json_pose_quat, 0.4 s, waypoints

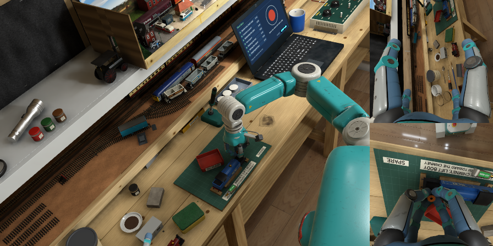R 437 -302 75, 0 0 -100, 79 62 0, 7, tips 0 -10 124, 10 0 123, 0 10 123, -10 0 122. L 446 269 347, 39 -76 -52, -91 -24 -34, 126, tips 0 73 123, 73 0 123, 0 -73 123, -73 0 123. Base. Camera 84 495 1090, 41 -60 -68, -90 -38 -20
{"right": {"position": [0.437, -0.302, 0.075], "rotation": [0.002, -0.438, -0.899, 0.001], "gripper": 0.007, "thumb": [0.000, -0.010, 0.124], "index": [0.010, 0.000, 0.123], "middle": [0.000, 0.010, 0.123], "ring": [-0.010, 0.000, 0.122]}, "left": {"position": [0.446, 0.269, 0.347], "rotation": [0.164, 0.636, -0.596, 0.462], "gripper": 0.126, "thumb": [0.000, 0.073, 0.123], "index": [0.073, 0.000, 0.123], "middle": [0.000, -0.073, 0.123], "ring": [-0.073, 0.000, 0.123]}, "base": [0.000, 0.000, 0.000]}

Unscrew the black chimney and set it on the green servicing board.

{"right": {"position": [0.445, -0.292, 0.086], "rotation": [0.002, -0.456, -0.890, 0.001], "gripper": 0.000, "thumb": [0.000, 0.001, 0.118], "index": [-0.004, 0.000, 0.115], "middle": [0.000, -0.004, 0.115], "ring": [0.001, 0.000, 0.116]}}
